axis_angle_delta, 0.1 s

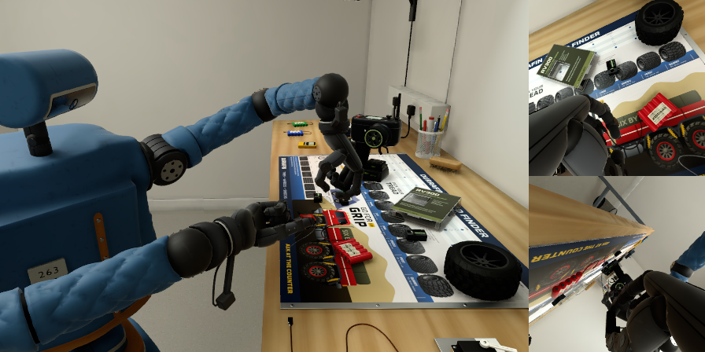R 530 303 1014, 59 80 9, -78 60 -21, 10, tips 12 28 123, 25 65 125, 6 45 63, -14 42 57. L 474 453 1000, -18 -49 -85, -46 -72 52, 5, tips 18 -31 108, 25 -61 109, 6 -44 75, -13 -40 67. Camera 907 -133 1333, -69 63 -37, 68 73 -3

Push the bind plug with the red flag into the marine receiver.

right position: -1.0 1.9 -1.1; rotation: 0.20 0.95 -0.24 8.4; gripper: 0.0; thumb: 0.7 2.4 -0.8; index: -0.2 -2.5 -1.0; middle: 0.0 0.0 0.0; ring: 0.0 -0.1 0.1
left position: -0.5 1.8 -0.9; rotation: 0.49 -0.39 -0.78 9.0; gripper: 0.6; thumb: 0.0 0.0 0.0; index: 0.0 -0.1 0.0; middle: 0.0 0.0 0.0; ring: 0.0 0.0 -0.1
